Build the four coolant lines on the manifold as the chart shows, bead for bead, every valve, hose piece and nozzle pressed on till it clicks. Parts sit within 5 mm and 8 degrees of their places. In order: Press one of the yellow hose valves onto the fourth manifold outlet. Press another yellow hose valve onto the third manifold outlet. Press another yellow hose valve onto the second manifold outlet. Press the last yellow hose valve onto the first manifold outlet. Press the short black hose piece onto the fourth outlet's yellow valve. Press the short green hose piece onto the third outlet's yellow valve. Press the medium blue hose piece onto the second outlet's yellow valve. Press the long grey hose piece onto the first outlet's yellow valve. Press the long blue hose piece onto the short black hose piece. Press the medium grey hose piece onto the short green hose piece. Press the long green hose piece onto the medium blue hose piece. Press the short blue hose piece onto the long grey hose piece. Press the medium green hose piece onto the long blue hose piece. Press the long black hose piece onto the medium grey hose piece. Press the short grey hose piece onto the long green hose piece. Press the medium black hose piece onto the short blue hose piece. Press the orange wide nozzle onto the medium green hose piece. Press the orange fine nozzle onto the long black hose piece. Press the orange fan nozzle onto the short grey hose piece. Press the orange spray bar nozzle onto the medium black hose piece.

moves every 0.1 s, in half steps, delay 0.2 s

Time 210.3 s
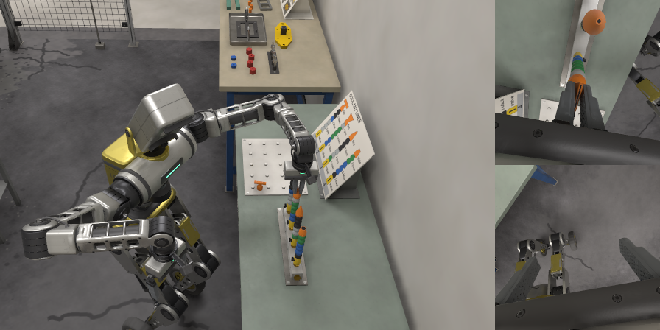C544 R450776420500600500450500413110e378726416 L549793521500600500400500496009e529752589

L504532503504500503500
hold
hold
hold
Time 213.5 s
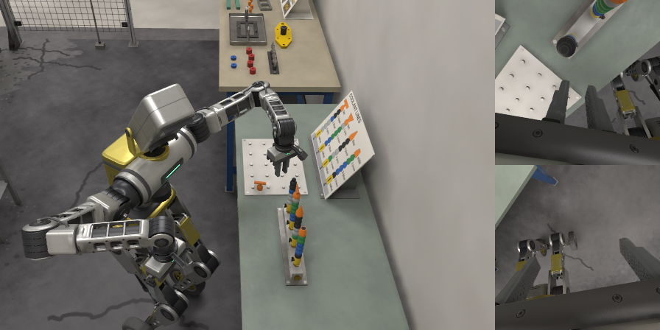C544 R450776420500600500450500413110e378726416 L535800551501600500421500438023e513759621

L468558564500464500500
L470558563500462500500
L471562560500462500500
L471566556500464500500
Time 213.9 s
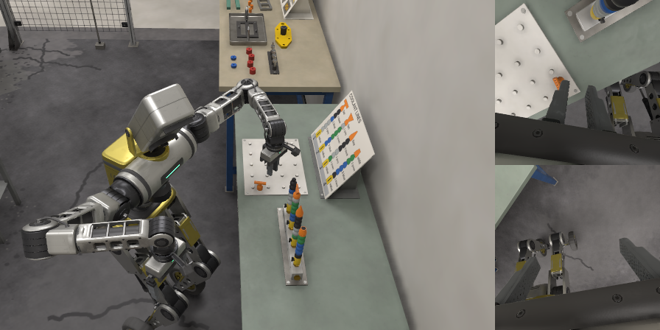C544 R450776420500600500450500413110e378726416 L529811563500600500438500421023e503763630

L474568552500464500500
L480568543501466502500
L484564532500470500500
L490556520502476499500
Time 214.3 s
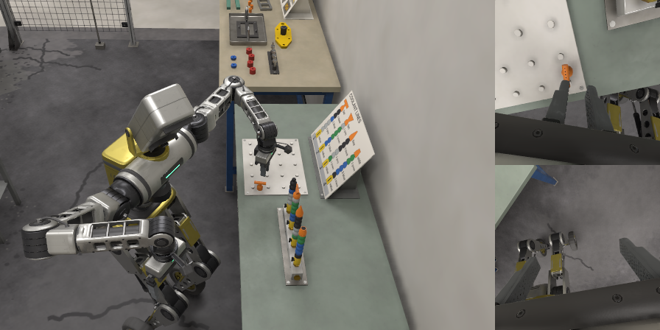C544 R450776420500600500450500413110e378726416 L523825576500600500462500407023e489766639

L494544512500480500500
L498530505500486500500
L499520503500492500500
hold
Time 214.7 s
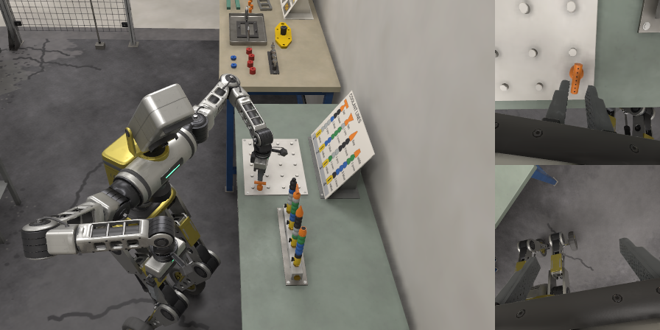C544 R450776420500600500450500413110e378726416 L521837581500600500481500402023e485766641

hold
L500500500
hold
L500502500
L500512500
L500524500
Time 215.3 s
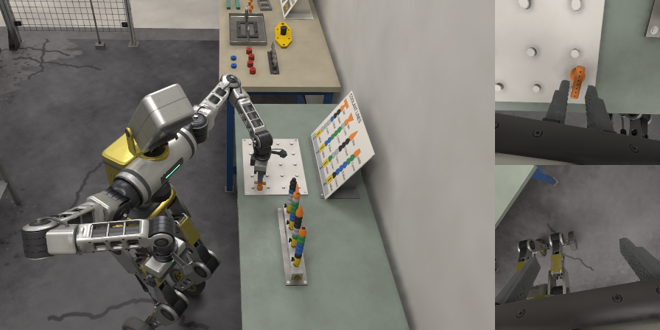C544 R450776420500600500450500413110e378726416 L521840581500600500484500401023e485766641

L500530500
L501530502
L500524500
L500514500
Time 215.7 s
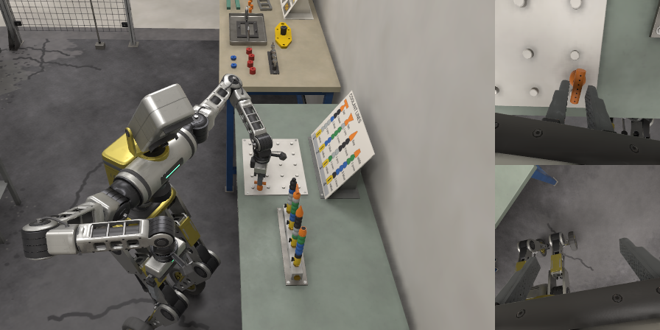C544 R450776420500600500450500413110e378726417 L520845581500600500484500401023e488766640

L500506500
hold
hold
L500500500500500500477
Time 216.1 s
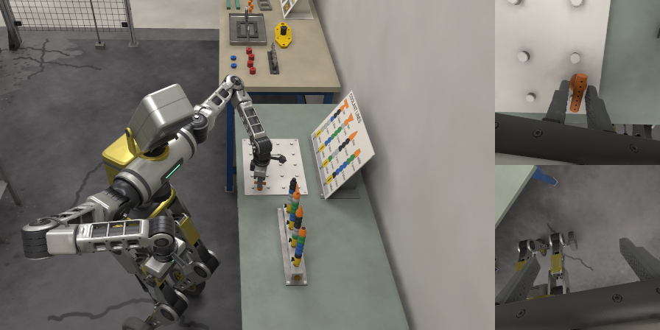C544 R450776420500600500450500413110e378726416 L521848581500600500484500401023e488766640

hold
hold
hold
hold
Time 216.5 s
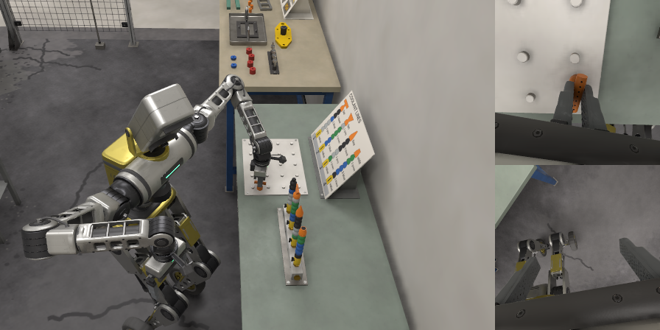C544 R450776420500600500450500413110e378726416 L521848581500600500484500401012e488766639

hold
L500486500
L500468500500504500500e485504505
L502442495500520500500e481506507
L508420489500536500500e490506502
L517408479500546500500
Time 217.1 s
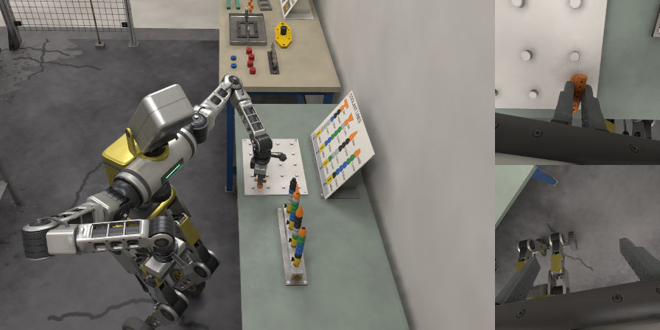C544 R450776420500600500450500413110e378726417 L521843581500600500481500402012e487766640

L521406470500550500500
L528408460501550502500
L535410452501550502500
L540416445500552500500
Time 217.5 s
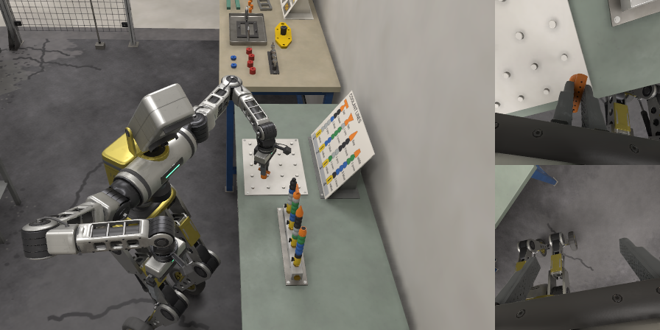C544 R450776420500600500450500413110e378726416 L525821575500600500446500416012e491766638

L541420443500552500500
L542424440500550500500
L543426437500550500500
L545426436500550500500e562464435
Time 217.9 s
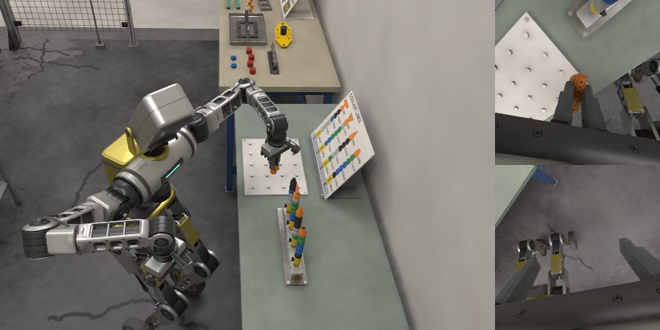C544 R450776420500600500450500413110e378726416 L534803563500600500418500443012e506762628

L546428438499548498500e553462435
L543440442499544498500e543462437
L539456446500540500500e538474440
L531478454500532500500e528482451
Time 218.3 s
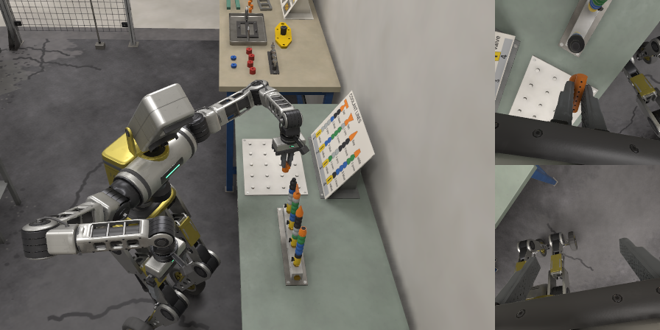C544 R450776420500600500450500413110e378726416 L542790551500600500404500471012e516756617

L524500466502524499500e519496466
L514512482499516498500e508500485
L506516493499510498500e503506496
L502510499e499504503
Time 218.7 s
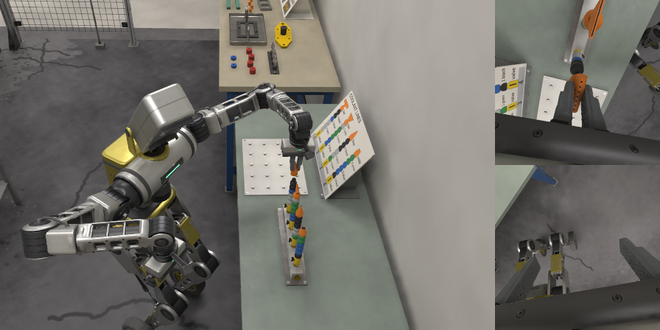C544 R450776420500600500450500413110e378726416 L548787542500600500400500494012e522752606

hold
hold
hold
L500512500
L500522500
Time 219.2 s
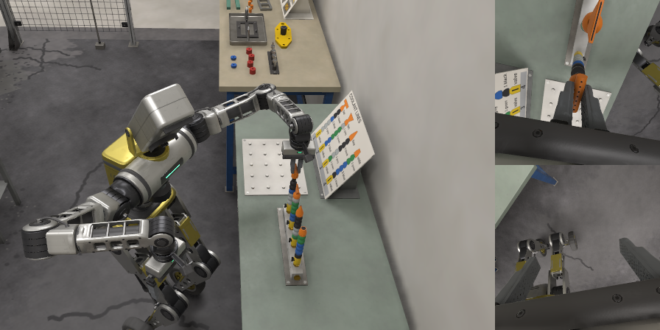C544 R450776420500600500450500413110e378726416 L548788541501600500400501496012e522753606

L499524503
L500522500
L500520500501500502500
L501520502
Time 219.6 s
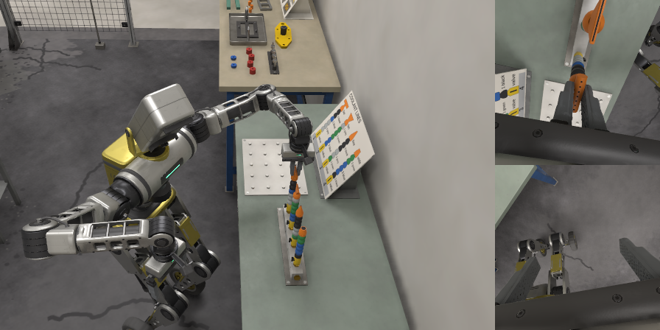C544 R450776420500600500450500413110e378726416 L548792542501600500400501496012e522754607

L502526504
L502530504502500504500
hold
L502528504504500503500
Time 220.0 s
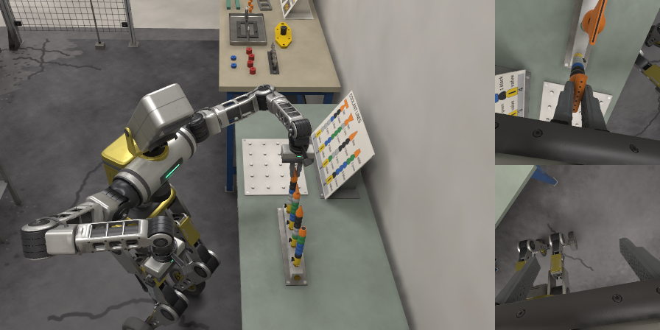C544 R450776420500600500450500413110e378726416 L548793541501600499400501496012e522755607

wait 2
L502516504503500501500
L501504502
L501500502500500500500
L501498502
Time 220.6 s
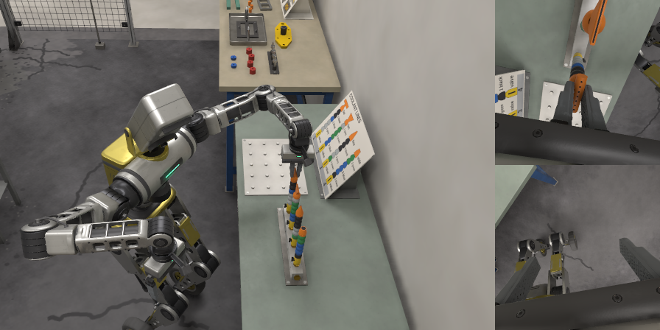C544 R450776420500600500450500413110e378726416 L548793541500600500400500496012e522755607

hold
hold
hold
L500498500502500499511
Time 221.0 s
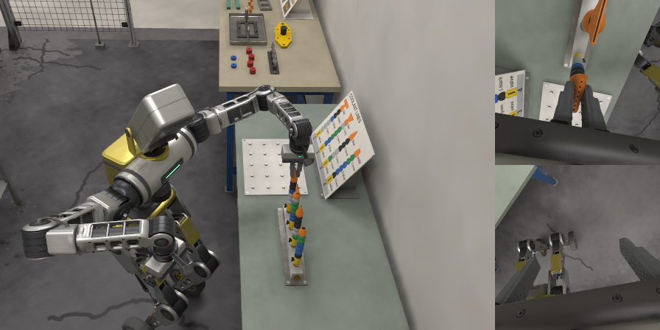C544 R450776420500600500450500413110e378726417 L548793541500600499400500496012e522755607

L500500500
hold
hold
hold
hold
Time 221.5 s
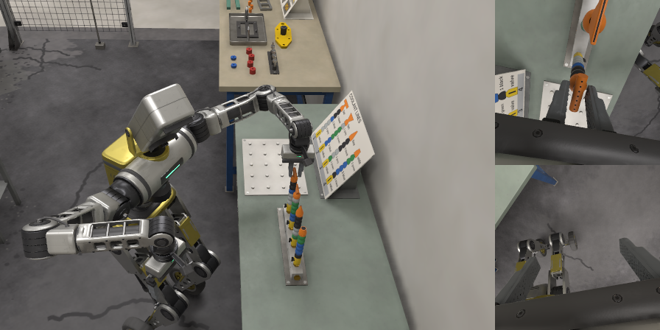C544 R450776420500600500450500413110e378726417 L548793542500600500400500496023e522755607

L500488500500500500513
L499472503
L498458514
L492454530
L485464558
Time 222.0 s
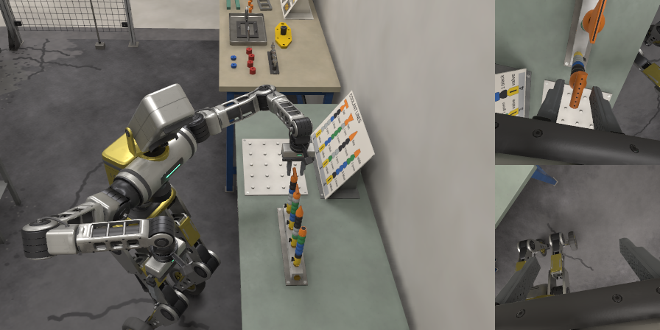C544 R450776420500600500450500413110e378726416 L548789542500600500400500496036e522753607

L481480582
L480492589
L482498584
L486502569
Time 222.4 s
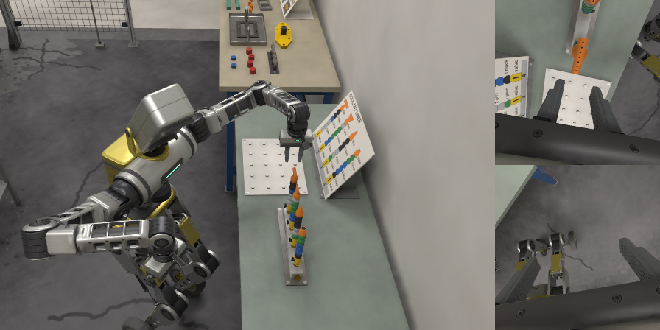C544 R450776420500600500450500413110e378726416 L545783556501600500400501496036e515755618

L489502552
L492500535
L495500522
hold
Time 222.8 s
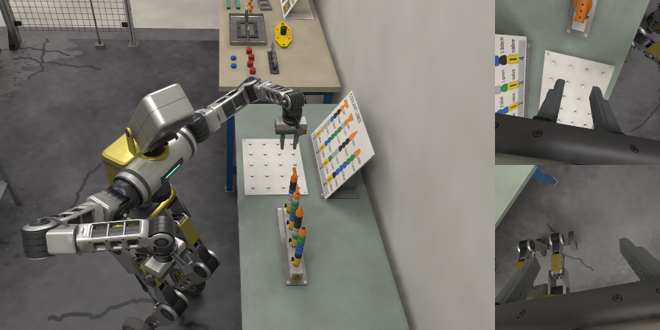C544 R450776420500600500450500413110e378726416 L543783568501600499400501496036e509758625

hold
hold
hold
hold
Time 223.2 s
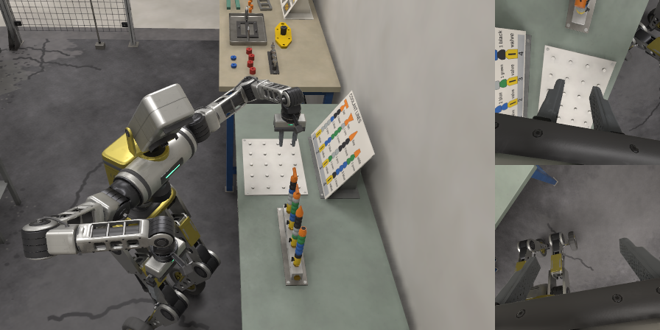C544 R450776420500600500450500413110e378726416 L542783571500600500400500496036e507759627

hold
hold
hold
hold
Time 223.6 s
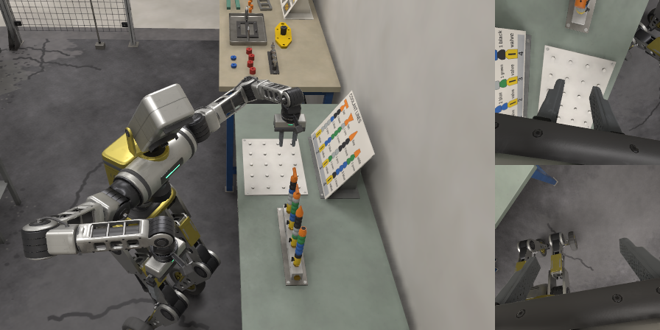C544 R450776420500600500450500413110e378726416 L542783571500600500400500496036e507759627

hold
hold
hold
hold
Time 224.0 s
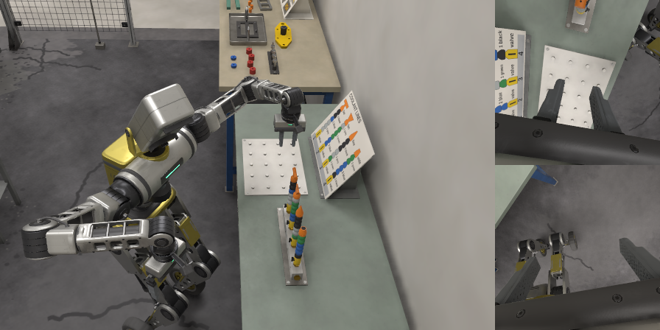C544 R450776420500600500450500413110e378726416 L542783571500600500400500496036e507759626

done
